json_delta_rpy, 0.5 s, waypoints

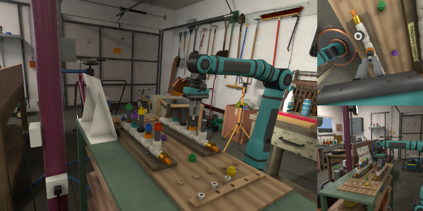R 514 -74 159, 0 0 -100, 97 -24 0, 17. Camera 1126 525 376, -55 -80 -22, -83 55 6

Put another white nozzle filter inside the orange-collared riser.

{"arm": {"position": {"x": 0.5, "y": 0.0, "z": -24.4}, "rotation": {"roll": 0.0, "pitch": -0.1, "yaw": 0.0}, "grip": 0.13}}
